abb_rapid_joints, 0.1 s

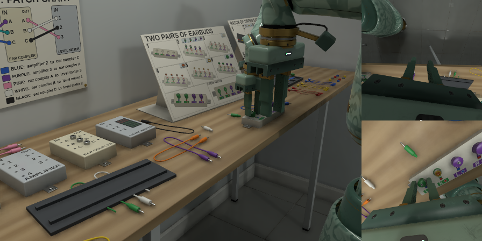R joints 104 3 -117 92 115 -74 145, 427 30 41, -2 2 -100, -60 -80 0, 26. L joints 83 101 -69 132 133 -113 -138, 308 426 189, -1 0 -100, 45 89 0, 29. Torso joints 288. Base. Camera 211 1090 405, 38 -86 -35, -92 -40 0
T_ROB_R: MoveAbsJ [103.6,2.8,-116.7,92.5,115.1,-73.6,144.8], vmax, fine, tool0;
T_ROB_R: g_MoveTo 26.3;
T_ROB_L: MoveAbsJ [82.8,100.9,-68.5,132.2,132.9,-112.9,-138.0], vmax, fine, tool0;
T_ROB_L: g_MoveTo 29.3;
Set_torso [288.0];
Set_base [0.0,0.0,0.0];

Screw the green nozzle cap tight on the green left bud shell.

T_ROB_R: MoveAbsJ [103.3,2.9,-116.5,92.5,114.9,-74.0,142.9], vmax, fine, tool0;
T_ROB_R: g_MoveTo 34.3;
